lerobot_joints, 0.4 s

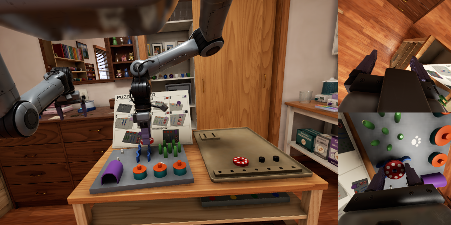R joints 69 17 -104 97 -72 -22 82, 361 -43 98, -1 0 -100, -100 5 1, 55. L joints 12 5 4 101 5 -97 8, 542 326 193, 28 8 -96, 30 -95 0, 94. Torso joints 638. Base. Camera -300 -103 361, 97 -6 -23, -8 -99 -8
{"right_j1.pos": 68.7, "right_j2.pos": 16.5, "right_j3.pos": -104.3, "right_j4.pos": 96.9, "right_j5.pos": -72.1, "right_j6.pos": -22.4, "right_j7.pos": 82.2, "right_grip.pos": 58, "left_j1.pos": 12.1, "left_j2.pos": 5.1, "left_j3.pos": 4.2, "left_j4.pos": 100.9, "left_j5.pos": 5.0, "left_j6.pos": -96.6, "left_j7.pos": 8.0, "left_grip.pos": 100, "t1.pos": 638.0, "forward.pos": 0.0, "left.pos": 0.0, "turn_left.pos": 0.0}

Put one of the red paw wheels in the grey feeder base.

{"right_j1.pos": 70.5, "right_j2.pos": 0.3, "right_j3.pos": -105.6, "right_j4.pos": 78.2, "right_j5.pos": -70.8, "right_j6.pos": -16.1, "right_j7.pos": 79.3, "right_grip.pos": 48, "left_j1.pos": 12.2, "left_j2.pos": 5.1, "left_j3.pos": 4.3, "left_j4.pos": 101.0, "left_j5.pos": 4.9, "left_j6.pos": -96.7, "left_j7.pos": 7.9, "left_grip.pos": 100, "t1.pos": 637.4, "forward.pos": 0.0, "left.pos": 0.0, "turn_left.pos": 0.0}
